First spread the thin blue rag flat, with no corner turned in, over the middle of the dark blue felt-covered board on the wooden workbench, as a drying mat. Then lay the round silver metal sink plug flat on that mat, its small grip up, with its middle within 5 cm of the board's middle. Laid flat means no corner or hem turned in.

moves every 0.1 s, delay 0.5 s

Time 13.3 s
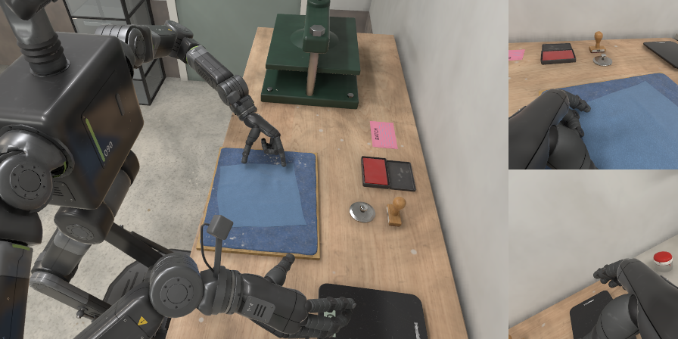C547 R524636317565551557569492428096t515488623i521606624m504606625r487607622l472604602e413638266 L505685433494577436400500510068t510510623i515397624m506456574r490460566l478461560e433642526

L503499499t500494501i500505501
L509495497t500489500i500511500
L518491493t500487500i500513500
L527488489t500490500i500511500
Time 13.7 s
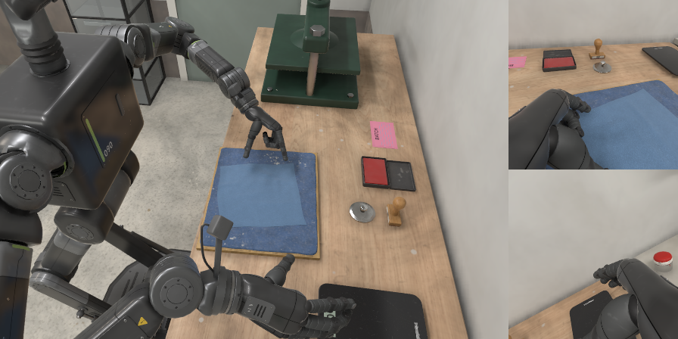C547 R524636317565551557569492428096t515488623i521606624m504606625r487607622l472604602e413638266 L506680433494577436401501510067t515508624i515397625m506456574r490460566l478461560e434639527

L534489485499499500500t500489500i500511500
L539492483499498499500t500487500i500512500
L541497481499498499500t500489500i500511500
L543500481499498498500t500497500i500505500
L543502481499497498500t500498500i500503500
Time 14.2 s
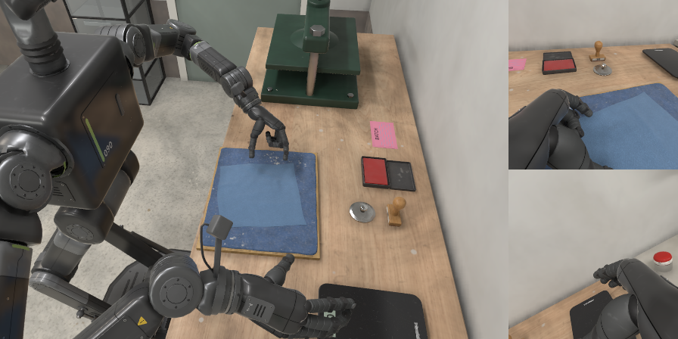C547 R524636317565551557569492428096t515488623i521606624m504606625r487607622l472604602e413638266 L509678432494577436401501510050t515498625i515409625m506456574r490460566l478461560e436642525

L543503482499497498500t500498500
L544503482499497498500t500499500i500503500
L544502482498497498500t501494499i501508499m500500499r500500499l501499499
L543502482498496498500t500499500i501500500m500500501r499500500l501500500
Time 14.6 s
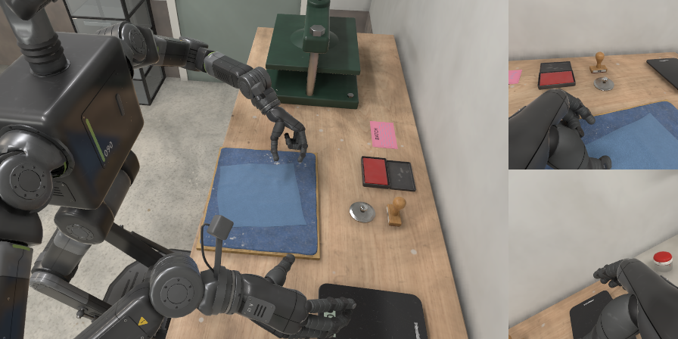C547 R524636317565551557569492428096t515488623i521606624m504606625r487607622l472604602e414638266 L523675426495576435400501508029t515484625i515423625m506456574r490460566l478461560e447651516

L543503481499496498500i500498500m500500501
L542503482499497498500m500500501r500500501
L538502484499497498500
L532501487499497498500
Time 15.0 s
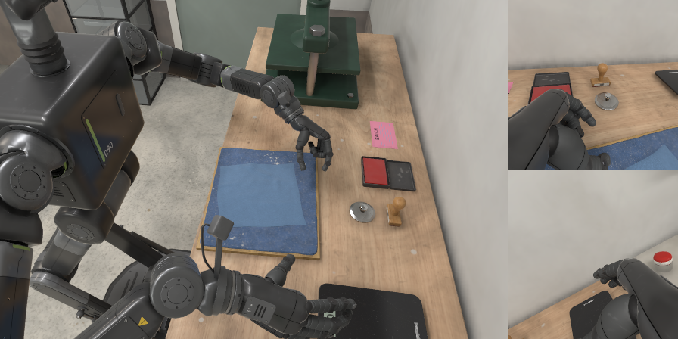C547 R524636317565551557569492428096t515488623i521606624m504606625r487607622l472604602e414638266 L540677419499575434400503506026t515482625i515426625m506456574r490460566l478461560e459657504

L524501491
L516500495
L507500498499499499500
hold
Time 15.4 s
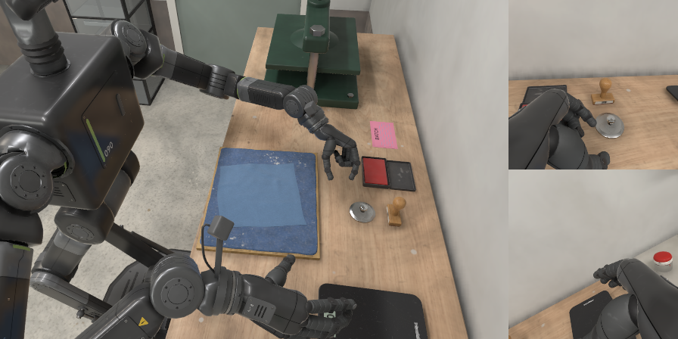C547 R525636317565551557569492428096t515488623i521606624m504606625r487607622l472604602e414638266 L557678411503574433400505502024t515481625i515427625m506456575r490460566l479461560e469659491

hold
hold
hold
hold
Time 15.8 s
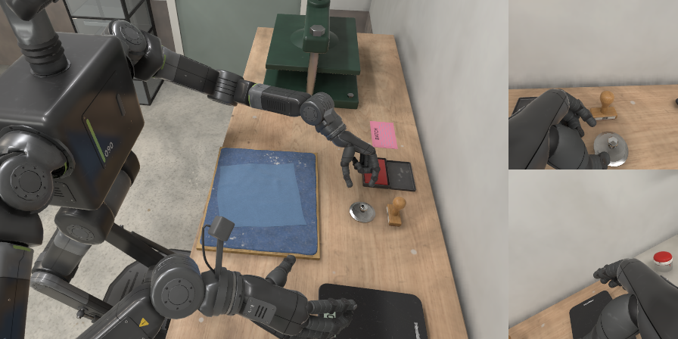C547 R525636317565551557569493428096t515488623i521606624m504606625r487607622l472604602e414638266 L567679407505573432400506500025t515481625i515426625m506456575r490460566l479461560e475658483

L499498502
hold
L499498502
hold
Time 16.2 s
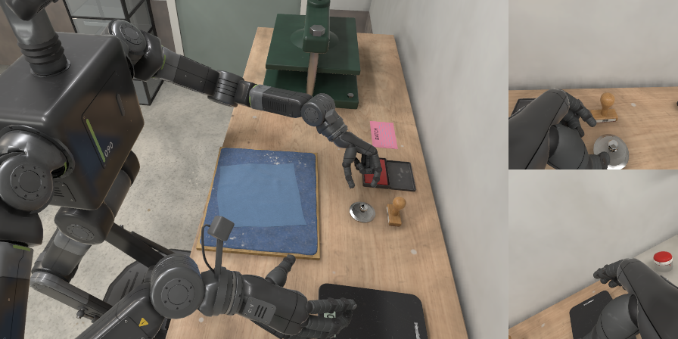C547 R525636317565551557569493428096t515488623i521606624m504606625r487607622l472604602e413638266 L568679407506573432400507499025t515481625i515426625m506456575r490460566l479461560e475659482

hold
L499506495
L500514488
L501521482e502505485
L502521481e503504484
L502520483
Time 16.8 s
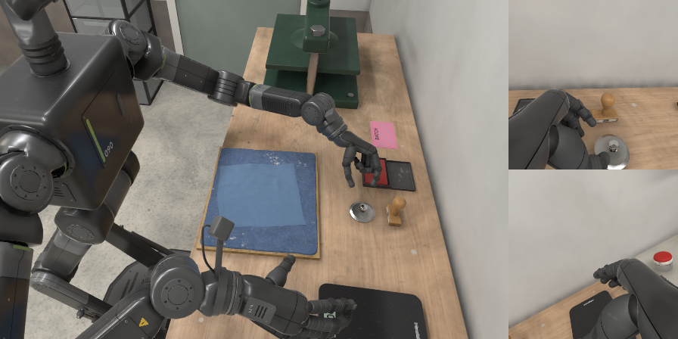C547 R525636317565551557569492428096t515488623i521606624m504606625r487607622l472604602e413638266 L568678407506573432400507499025t515481625i515426625m506456575r490460566l479461560e475658482

L501517486
L500510492
hold
hold
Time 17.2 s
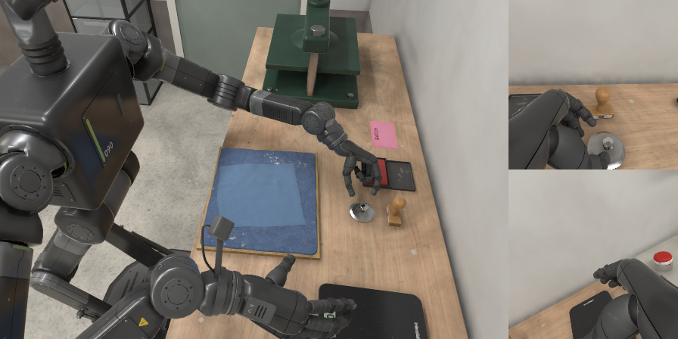C547 R525636317565551557569492428096t515488623i521606624m504606625r487607622l472604602e413638266 L569684402506573432400507499025t515481625i515426625m506456575r490460566l479461560e476660479

hold
Lt500494500i500504500
hold
Lt500494500i500504500
